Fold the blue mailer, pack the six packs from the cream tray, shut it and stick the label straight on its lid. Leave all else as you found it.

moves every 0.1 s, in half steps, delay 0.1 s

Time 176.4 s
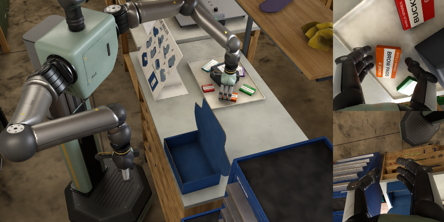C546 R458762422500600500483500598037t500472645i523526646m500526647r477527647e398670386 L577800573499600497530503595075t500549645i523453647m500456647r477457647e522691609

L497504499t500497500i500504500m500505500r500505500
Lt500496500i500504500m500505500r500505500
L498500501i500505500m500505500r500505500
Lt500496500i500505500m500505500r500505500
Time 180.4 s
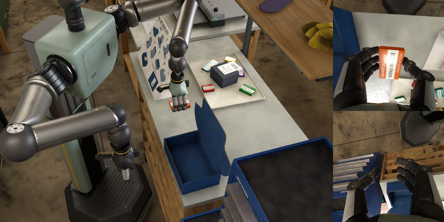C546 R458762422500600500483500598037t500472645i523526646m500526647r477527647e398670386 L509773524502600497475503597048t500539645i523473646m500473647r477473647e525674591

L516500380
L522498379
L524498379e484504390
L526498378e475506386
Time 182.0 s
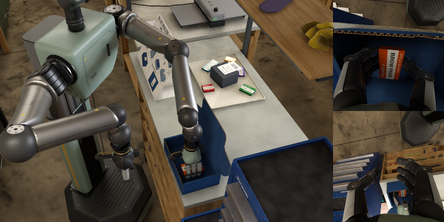C546 R458762422500600500483500598037t500472645i523526646m500526647r477527647e398669386 L522798451501600497473503596048t500539645i523473646m500473647r477473647e507696520

L498510504
hold
hold
Lt500481496i500510497m500511497r500510497
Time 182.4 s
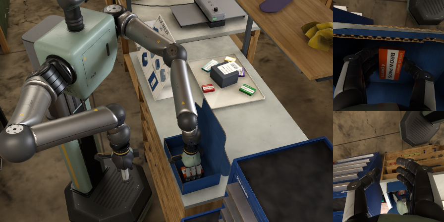C546 R458762422500600500483500598037t500472645i523526646m500526647r477527647e398669386 L522801451501600497473503596048t500538644i523473646m500473647r477473646e505698519

Lt500493499i500503499m500504499r500504499
Lt500501500i500499500m500499500r500499500
hold
Lt500501500r500499500
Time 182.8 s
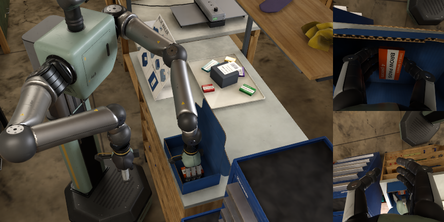C546 R458762422500600500483500598037t500472645i523526646m500526647r477527647e398670386 L522801451501600497473503596051t500540644i523471646m500471647r477471646e505698519

Li500499500m500499500
Lt500503500i500498500m500498500r500498500
Lt500508501i500491500m500492500r500492500
Lt500513501i500484500m500484500r500484500
Lt500519501i500484500m500483500r500483500
Lt500525500i500487500m500486500r500486500
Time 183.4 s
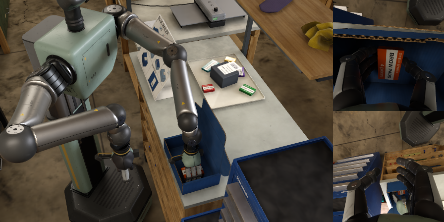C546 R458762422500600500483500598037t500472645i523526646m500526647r477527647e398669386 L522801451501600497473503596060t500541644i523463647m500463647r477463647e505698519

Lt500525499i500492500m500492500r500491500
L498506508t500522498r500496500
Lt500516497
Lt500509498
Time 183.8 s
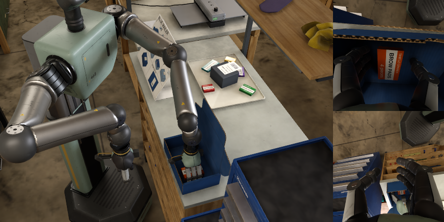C546 R458762422500600500483500598037t500472645i523526646m500526647r477527647e398670386 L522802451501600498473503596096t500563645i523450647m500450647r477449647e505698519

Lt500495501
L499492506t500487502i500501500r500501500
L499450506t500479502i500504500m500504500r500504500
L500402504t500475501i500508500m500508500r500508500e516434514
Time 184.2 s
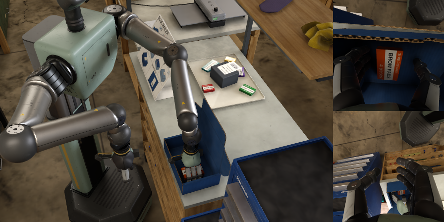C546 R458762422500600500483500598037t500472645i523526646m500526647r477527647e398670386 L522801451501600497473503596099t500566644i523449647m500449647r477449647e506698519

L499382510t500475500i500510500m500510500r500510500
L494390520t500501500i500496500m500496500r500496500
L486422551r500493500
L481454580
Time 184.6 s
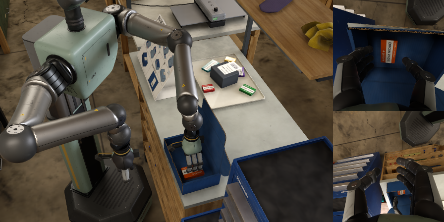C546 R458762422500600500483500598037t500472645i523526646m500526647r477527647e398669386 L522780453502600496473504596069t500542646i523456647m500456647r477456647e510683525

L478478605e548476590
L473492617e544486595
L470498624e538490601
L470498624
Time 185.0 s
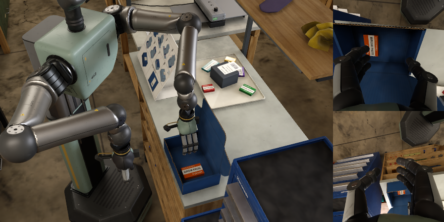C546 R458762422500600500483500598037t500472645i523526646m500526647r477527647e398669386 L517774473502600496473504596086t500552645i523449647m500449647r477449647e521677545

L472500623
L474500622
L475500623
L479500623e502498602
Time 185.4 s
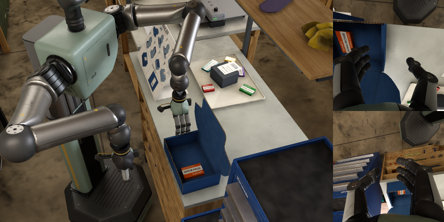C546 R458762422500600500483500598037t500472645i523526646m500526647r477527647e398670386 L511774499502600496473505596086t500553645i523449647m500449647r477449647e526676569

L492500617503498501500e496496604
L510498609503496501500e490502610
L542500599501492502500e481506610
L573500584500490500500
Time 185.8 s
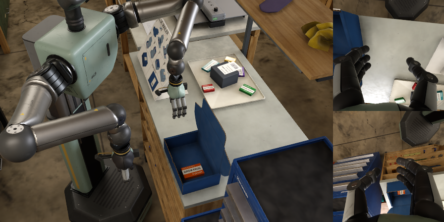C546 R458762422500600500483500598037t500472645i523526646m500526647r477527647e398670386 L509774524501600497472504596086t500553645i523449647m500449647r477449647e525676593

L589500577500488500500
L597498574502486499500
L600498575502486499500
L597498574502488499500e478500544
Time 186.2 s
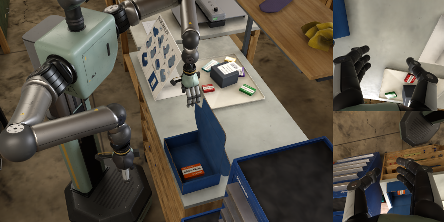C546 R458762422500600500483500598037t500472645i523526646m500526647r477527647e398670386 L527774542501600496463504593086t500553645i523449647m500449647r477449647e519679613

L597500574502488499500
L597498574501488497500
L595500575499486498500
L590500578500486500500
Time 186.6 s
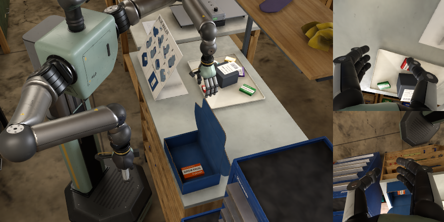C546 R458762422500600500483500598037t500472645i523526646m500526647r477527647e398670386 L548774558501600497455503589086t500553645i523449647m500449647r477449647e515680622

L571498588502488499500e491500515
L546496598501488497500e479500531
L521496611501486497500
L503498623501486497500
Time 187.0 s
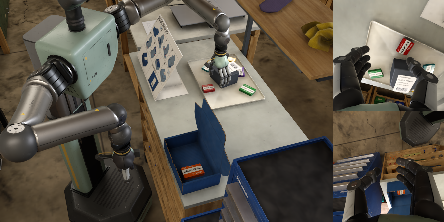C546 R459762422500600500483500598037t500472645i523526646m500526647r477527647e398670386 L564774577501600497446503584086t500553645i523449647m500449647r477449647e511681628

L496498624502488499500
L498498623502486499500
L499498620502486499500
L498498623502488499500
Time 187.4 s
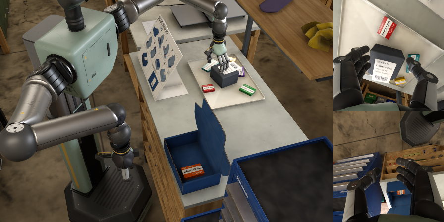C546 R458762422500600500483500598037t500472645i523526646m500526647r477527647e398670386 L564774604502600497438504578086t500553645i523449647m500449647r477449647e500685640

L497498621502488499500
L496504615502488499500
L497526594500490500500
L498544569500492500500
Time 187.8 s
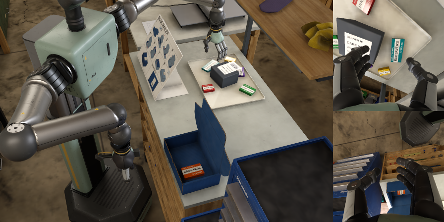C546 R458762422500600500483500598037t500472645i523526646m500526647r477527647e398670386 L563774630503600497431504572086t500553645i523449647m500449647r477449647e492688648

L498532534
L498510508
L499498498502500499500
hold
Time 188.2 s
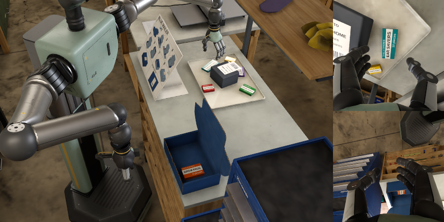C546 R459762422500600500483500598037t500472645i523526646m500526647r477527647e398670386 L563781640502600497428504570086t500553645i523449647m500449647r477449647e491690648

L496502498t500496500i500501500m500501500r500501500
L498538497500498500500t500493500i500505500m500504500r500505500
L500574496
L500578496t500497500i500505500m500504500r500505500
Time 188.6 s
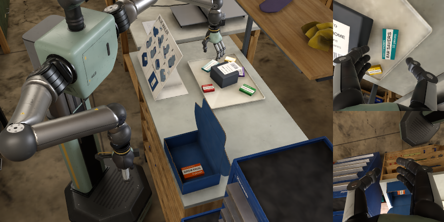C546 R458762422500600500483500598037t500472645i523526646m500526647r477527647e398670386 L563784639502600497428503569083t500550645i523450647m500450647r477450647e492690647

L498566497i500505500m500504500r500505500
L497544499i500505500m500504500r500505500
L496524500t500499500i500505500m500504500r500505500
L494510499t500498500i500505500m500504500r500505500
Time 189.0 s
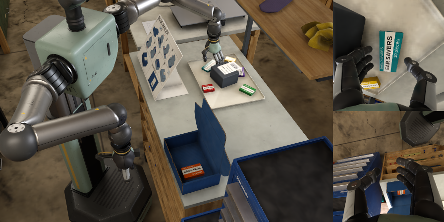C546 R459762422500600500483500598037t500472645i523526646m500526647r477527647e398670386 L564799639502600498428503569075t500547645i523456647m500454647r477456647e496693644

Lt500497500i500505500m500505500r500505500
Lt500497500i500505500m500505500r500505500
Lt500496500i500505500m500505500r500505500
L497500499t500496500i500505500m500505500r500505500
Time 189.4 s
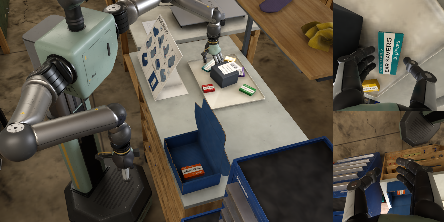C546 R458762422500600500483500598037t500472645i523526646m500526647r477527647e398670386 L563801639502600497428503569068t500545645i523462647m500459647r477462647e496693644

L497502499t500496500i500505500m500505500r500505500
L497502499t500495500i500505500m500505500r500505500
Li500505500m500505500r500505500
L499502498t500495500i500505500m500505500r500505500
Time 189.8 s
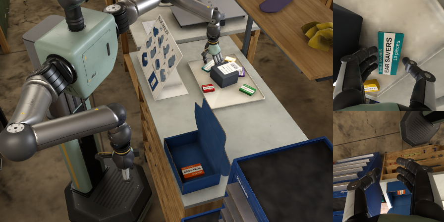C546 R458762422500600500483500598037t500472645i523526646m500526647r477527647e398670386 L563801639502600498428503569060t500542645i523467647m500465647r477467647e496693644

Lt500495500i500505500m500506500r500505500
Li500506500m500506500r500505500
Lt500495500i500506500m500506500r500505500
Lt500495500i500506500m500506500r500505500
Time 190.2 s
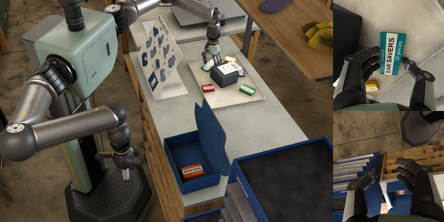C546 R458762422500600500483500598037t500472645i523526646m500526647r477527647e398670386 L563801639502600498428503569052t500540645i523473647m500471647r477473647e497693644

Lt500499500i500501500m500506500r500506500
L499502498499500498500m500506500r500500499
Lt500494499i500504499m500503499r500503499
Lt500483497i500509498m500506498r500507498
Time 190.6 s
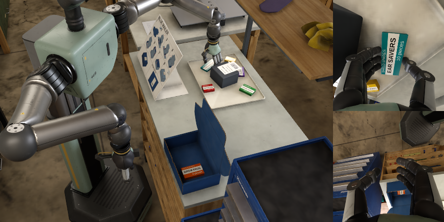C546 R458762422500600500483500598037t500472645i523526646m500526647r477527647e398670386 L564801639502600498428503569047t500541645i523475647m500476647r477476647e497693644

L498496501t500474494i500513496m500510496r500512497
L497490499t500472493i500513496m500512496r500512496
L497480499i500514495m500513495r500513496
L497468499m500513496
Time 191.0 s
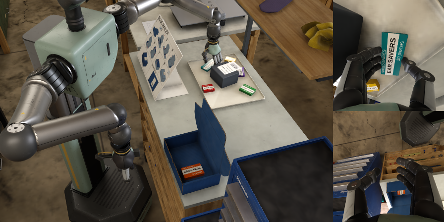C546 R459762422500600500483500598037t500472645i523526646m500526647r477527647e398670386 L564801639502600498428503569045t500539645i523477647m500477647r477477646e496693644

L497446499
L497432499i500514496
L497452499
L497482499
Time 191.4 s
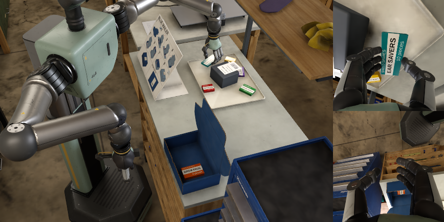C546 R458762422500600500483500598037t500472645i523526646m500526647r477527647e398670386 L563791639503600497428504569044t500539644i523477646m500477647r477477646e493692647

hold
hold
hold
hold
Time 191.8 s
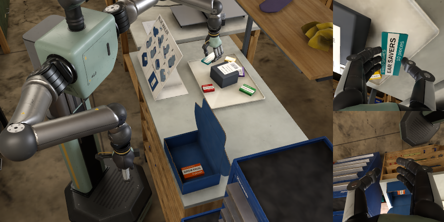C546 R459762422500600500483500598037t500472645i523526646m500526647r477527647e398670386 L564789639502600497428504569044t500539644i523477647m500477647r477477646e493691647

L496496498
L496494498
hold
hold
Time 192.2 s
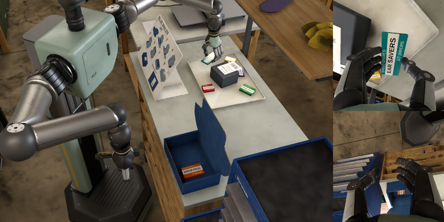C546 R458762422500600500483500598037t500472645i523526646m500526647r477527647e398670386 L563789639502600497428503569044t500539644i523477647m500477647r477477646e493691647

hold
L498450492
L497408480
L496418448500504500500
L495456416500510500500
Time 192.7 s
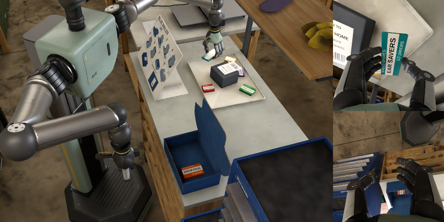C546 R459762422500600500483500598037t500472645i523526646m500526647r477527647e398670386 L564779637503600497428504569044t500539644i523477647m500477647r477477646e491690648

L499482391501514502500
L500494378501514502500
L500498373500512500500e545486458
L497498373498512501500e549484454
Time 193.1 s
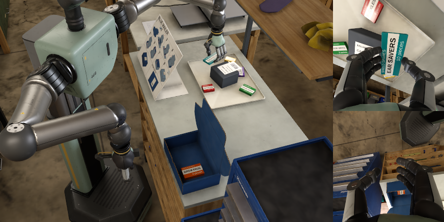C546 R458762422500600500483500598037t500472645i523526646m500526647r477527647e398670386 L564774615502600498434503575044t500539644i523477647m500477647r477477646e497688644

L497496373498514501500e552484447
L495498374500514500500e552476440
L492498376499514498500e548476437
L484496383497514499500e542480439
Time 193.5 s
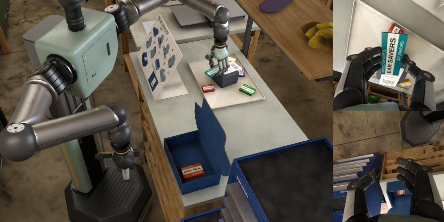C546 R458762422500600500483500598037t500472645i523526646m500526647r477527647e398670386 L564774588502600498442503581044t500539644i523477647m500477647r477477646e507684633

L459498396498514501500
L435498409500512500500
L413498420500512500500
L400496425498514501500e512494478
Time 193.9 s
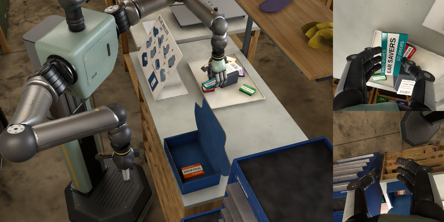C546 R459762422500600500483500598037t500472645i523526646m500526647r477527647e398670386 L557774565502600498450503587044t500539644i523477647m500477647r477477646e514681623

L397496427498514501500e514478470
L396498426498514501500e519476458
L398498426498514501500e522488449
L398498426498512501500e526494435
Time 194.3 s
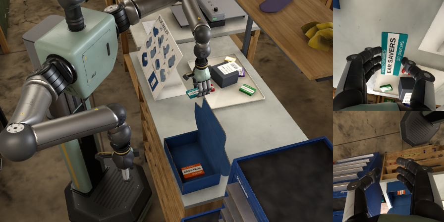C546 R458762422500600500483500598037t500472645i523526646m500526647r477527647e398670386 L536773548502600497459503591044t500539644i523477647m500477647r477477646e517678617

L399498428501512502500e529492426
L401500427501514502500e529490409
L420498420498512501500e524492401
L443498408498508501500e520496391
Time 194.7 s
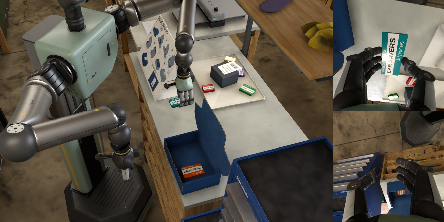C546 R458762422500600500483500598037t500472645i523526646m500526647r477527647e398670386 L515773532502600497468503595044t500539644i523477647m500477647r477477646e523676601

L477498394e514500386
L503500386e506502388
L520498380498502501500e496504387
L525498384e490504396
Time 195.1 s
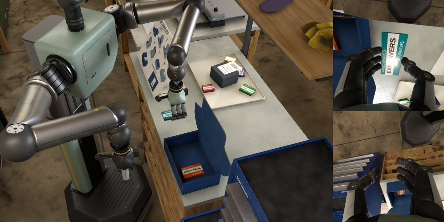C546 R458762422500600500483500598037t500472645i523526646m500526647r477527647e398670386 L509773509501600497472503596044t500539644i523477647m500477647r477477646e527675576

L530498385e483504396
L532502389
L530516404
L523536427
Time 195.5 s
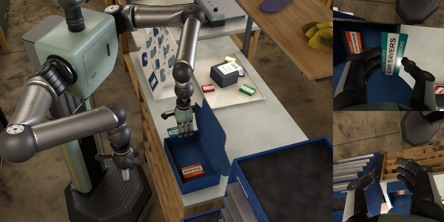C546 R458762422500600500483500598037t500472645i523526646m500526647r477527647e398670386 L516774483500600497473503596044t500539644i523477647m500477647r477477646e523676553

L515558460
L508576486
L503582501
L500580504
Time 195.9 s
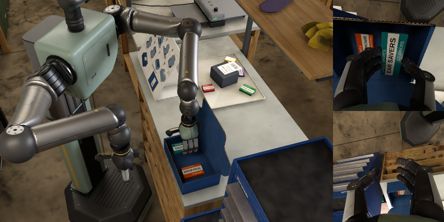C546 R458762422500600500483500598037t500472645i523526646m500526647r477527647e398670386 L520786472500600497473503596044t500539644i523477647m500477647r477477646e520685542

L498568504
L497556502
L499530503
hold
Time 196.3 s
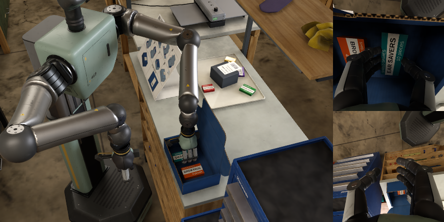C546 R458762422500600500483500598037t500472645i523526646m500526647r477527647e398670386 L520801472501600497473503596044t500539644i523477647m500477647r477477646e519695540

hold
hold
L500506504t500480496i500511497m500510497r500510497
Lt500493499i500504499m500504499r500504499
Lt500501500i500499500m500499500r500499500
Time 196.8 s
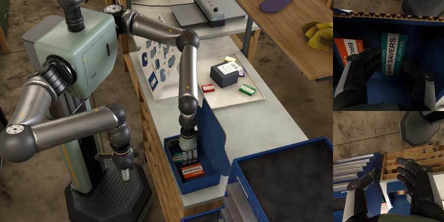C546 R458762422500600500483500598037t500472645i523526646m500526647r477527647e398670386 L520802472501600497473503596044t500539644i523477647m500477647r477477646e519695539

hold
Lt500501500i500499500m500499500r500499500
Lt500501500i500499500m500499500r500499500
L499504506t500504501i500497500m500497500r500497500
Lt500508501i500491500m500491500r500491500
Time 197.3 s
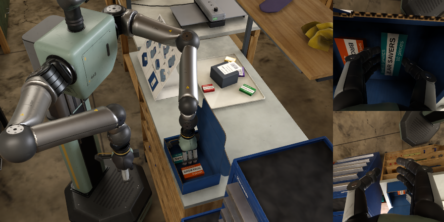C546 R458762422500600500483500598037t500472645i523526646m500526647r477527647e398670386 L520802471501600497473503596048t500540644i523474647m500474647r477474647e519695539

Lt500513501i500485500m500484500r500484500
Lt500519501i500483500m500483500r500483500
Lt500523500i500484500m500485500r500485500
Lt500525499i500487500m500487500r500488500
